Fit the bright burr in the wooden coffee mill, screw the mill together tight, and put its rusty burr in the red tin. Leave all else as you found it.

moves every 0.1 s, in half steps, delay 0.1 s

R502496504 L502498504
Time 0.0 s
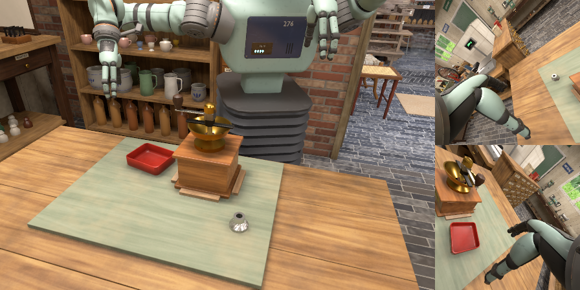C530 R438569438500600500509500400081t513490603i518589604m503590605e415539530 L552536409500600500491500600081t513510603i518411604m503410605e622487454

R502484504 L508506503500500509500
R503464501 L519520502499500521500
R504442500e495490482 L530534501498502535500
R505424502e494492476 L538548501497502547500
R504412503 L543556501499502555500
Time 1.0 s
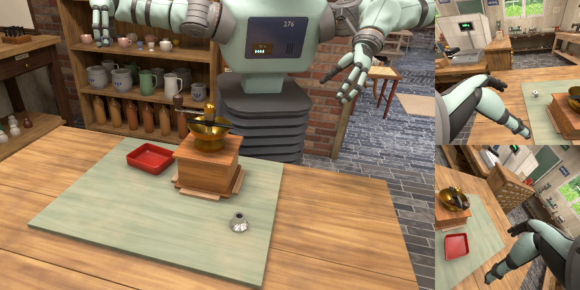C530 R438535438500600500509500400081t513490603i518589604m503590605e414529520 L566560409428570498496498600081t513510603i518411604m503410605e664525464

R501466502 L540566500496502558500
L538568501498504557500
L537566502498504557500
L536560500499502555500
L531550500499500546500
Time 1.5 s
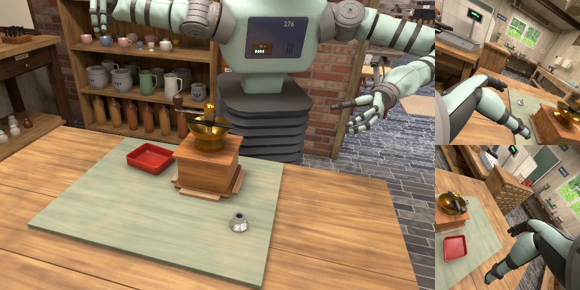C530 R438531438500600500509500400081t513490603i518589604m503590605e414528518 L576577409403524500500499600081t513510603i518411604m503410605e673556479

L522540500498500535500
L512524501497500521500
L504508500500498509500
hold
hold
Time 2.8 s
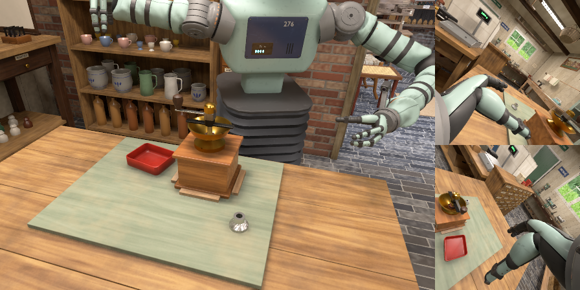C530 R438531438500600500509500400081t513490603i518589604m503590605e414527518 L579582409400507499499500600081t513510603i518411604m503410605e671567485

hold
R503496501
R504498495496498497500
R508502489493498495500
R511504481491498491500
R514504475487496488500
R517504467482494487500
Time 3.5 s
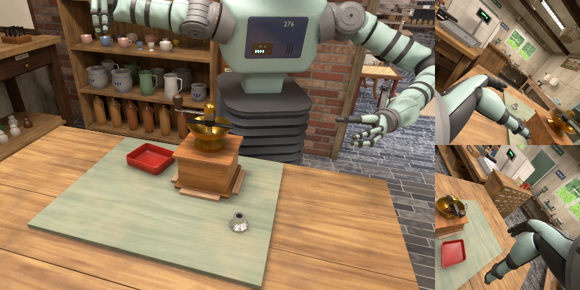C530 R440532434505600495511495401081t513490603i518589604m503590605e413530517 L579582409400507499499500600081t513510603i518411604m503410605e671567485

R520504460479492486500e496526484
R526504453477490485500e496528479
R529502447471490483500e497530481
R533498441466490481500e498534474
R539494435463488481500e498536470
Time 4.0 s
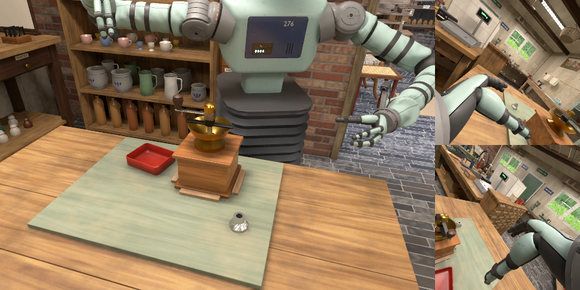C530 R447533420521594474516471406081t513490603i518589604m503590605e412537512 L579582409400507499499500600081t513510603i518411604m503410605e671567485

R544490433458486483500e501536466 Le499502498
R549484433453486483500e502540461
R557476435449486483500e504538455
R564470440444484483500e507538452
R571462446440484483500e509534446
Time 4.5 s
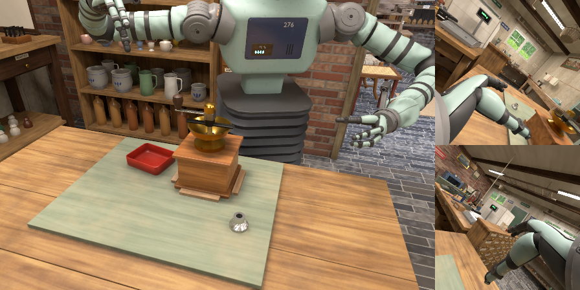C530 R461529400540572443520433429081t513490603i518589604m503590605e413546500 L579582408400507499499500600081t513510603i518411604m503410605e671567485

R577458454436484485500e514534435
R582452463431484488500e517536428
R591446476425484489500e524530423
R604444497421484491500e529526416
R619442522417480491500e533512411
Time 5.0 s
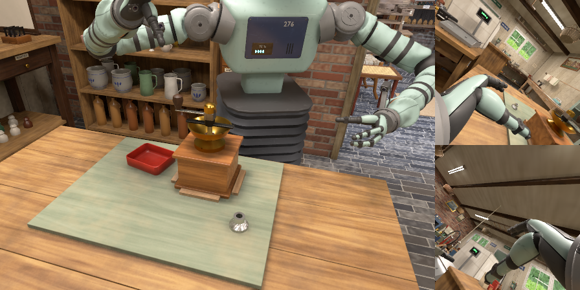C530 R484515388557521420517402487081t513490603i518589604m503590605e419555481 L579582408400507499499500600081t513510603i518411604m503410605e671567485

R625448546416476489500e540500406
R631454572416470489500e546488405
R634468591412466495500e555480400
R641486601407468507500e567472398
R645510604404472518500e579466399
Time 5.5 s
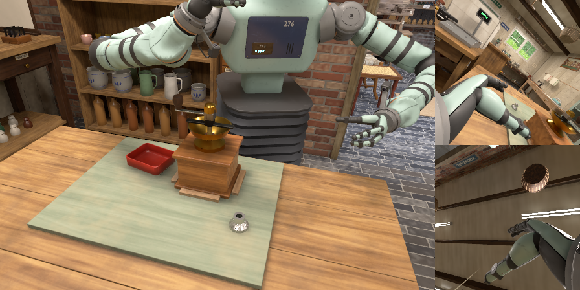C530 R520503406574458447503424565081t513490603i518589604m503590605e433552455 L579582409400507499499500600081t513510603i518411604m503410605e671567485

R644532606400472524500e585456407
R637558610399468527500e590446416
R621580609401462530500e592430426
R600600599403458534500e593420439
R575614581405456537500e591414454
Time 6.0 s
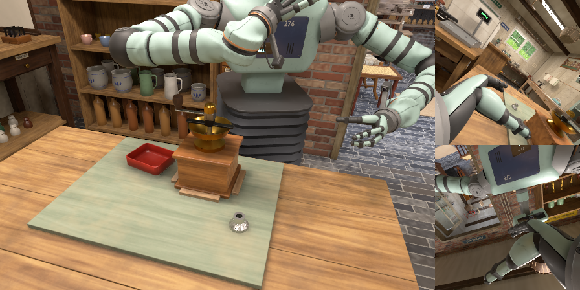C530 R556518437589458517484505598081t513490603i518589604m503590605e457537433 L579582409400507499499500600081t513510603i518411604m503410605e671567485

R550620558406456541500e595408467
R524618530409456546500e591408481
R503608501413458549500e587406494
R485594474418460551500e581414504
R472572454423464551500e577420510
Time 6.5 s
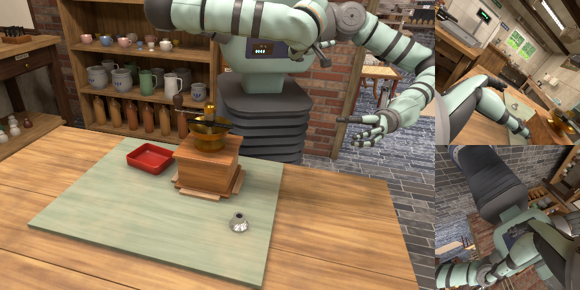C530 R564552446573529562435557551081t513490603i518589604m503590605e480513429 L579582409400507499499500600081t513510603i518411604m503410605e671567485

R464550438428468548500e573424519
R460526426432474548500
R459502424436478546500
R461484428443482542500
R464472433449488537500e544456529
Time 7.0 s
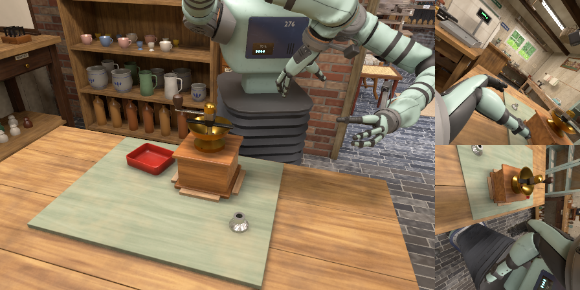C530 R553563427531587538406534497081t513490603i518589604m503590605e497494437 L579582409400507499499500600081t513510603i518411604m503410605e671567485

R468466442454490533500e538466526
R475464450463492528500e532472524
R481464463471496522500e528478519
R486472473477496516500e522484516
R490480485483496511500e514490511
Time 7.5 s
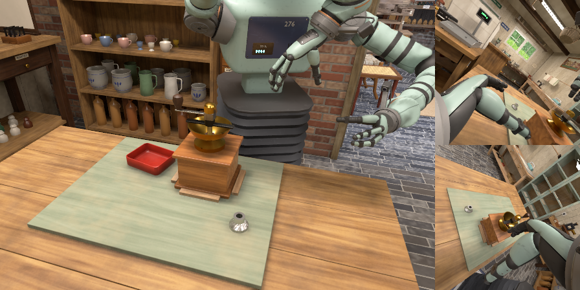C530 R545555411504600506401505484081t513490603i518589604m503590605e504486443 L579582409400507499499500600081t513510603i518411604m503410605e671567485

R493490495
R496494500498500501500
hold
hold
hold
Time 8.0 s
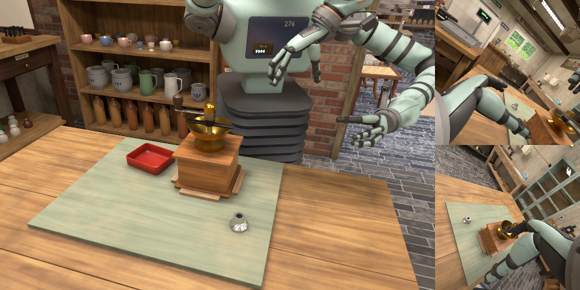C530 R544553409500600500402500482081t513490603i518589604m503590605e505485444 L579582409400507499499500600081t513510603i518411604m503410605e671567485

hold
hold
R495498503
hold
R496498502
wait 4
Ri501500500m501500500
Ri502500500
Rm502500500
hold
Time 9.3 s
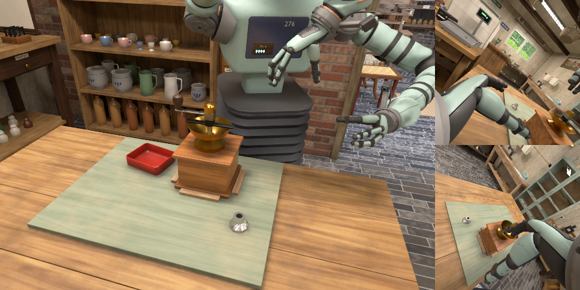C530 R544553409500600500402500482081t513490603i520589604m505590605e504485444 L579582409400507499499500600081t513510603i518411604m503410605e671567485

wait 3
B500500497
B502499487
B505499472
B507498457
B508497444
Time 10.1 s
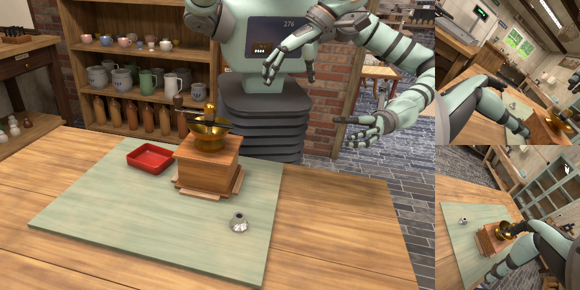C530 R537553409500600500401500488081t513490603i520589604m506590605e497485446 L572582406400507505505500600081t513510603i518411604m503410605e667567473

B510497436
B511497433
B510497436
B508497443
B507497453
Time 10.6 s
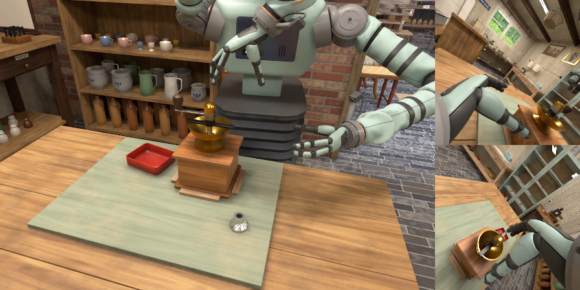C530 R507553408500600500401500512081t513490603i520589604m506590605e478485454 L541582397405507529529500596081t513510603i518411604m503410605e650567441

B505498467
B503499484
hold
hold
hold
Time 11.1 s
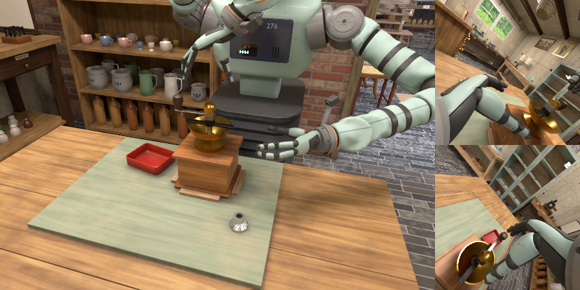C530 R497553410500600500402500520081t513490603i520589604m506590605e474485457 L530582397407507537537500593081t513510603i518411604m503410605e644567433

hold
hold
hold
hold
hold
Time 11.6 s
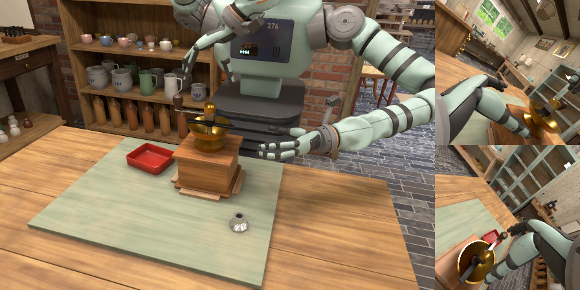C530 R497553410500600500402500520081t513490603i520589604m506590605e474485457 L530582397407507537537500593081t513510603i518411604m503410605e644567433

R500502504500528500500t500503501i500493501m500496500
R501506506500560500500t500509501i500488501m500490500
R500508504500584500500t500511501i500486500m500488500
R500510504500600500500t500512500i500488500m500488500
R500510504500606500500t500511500i500488500m500488500
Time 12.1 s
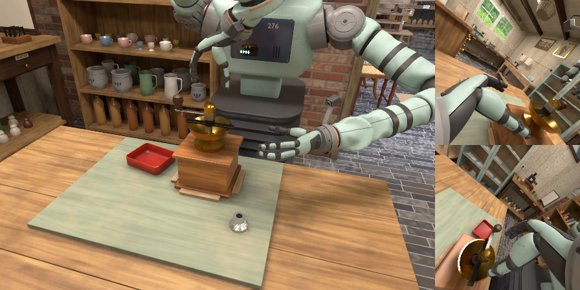C530 R498555411500600500431500572062t513501605i520573605m506577605e476492452 L530582397407507537537500593081t513510603i518411604m503410605e644567433

R500510504500606500500t500511500i500493500m500488500
R500510504500606500500t500511500i500495500m500490500
R500510504500608500500t500504500i500496500m500495500 L496498505
R497510504500608500500t500503500m500497500 L480508513
R497510504499608498500t500503500m500497500 L461520520501500502500
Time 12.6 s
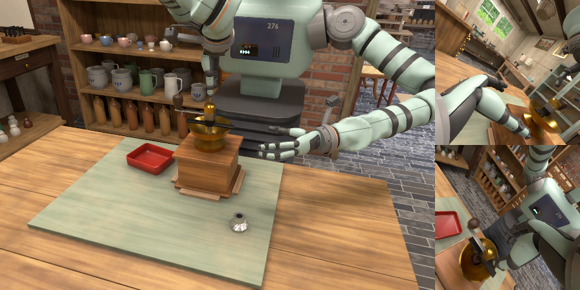C530 R498559411499600500526500597039t513513605i520564605m505564605e460504449 L528583397407507537537500593081t513510603i518411604m503410605e643569433

R497512504497608499500t501518497i500492499m500491498 L448522526
R497514504499608498500t500502500i500498500m500498500 L443522529501502502500
R500516504499608498500i500502500m500502500 L445514528
R501516502499608498500 L447506525
R501516502497608499500 L451500523
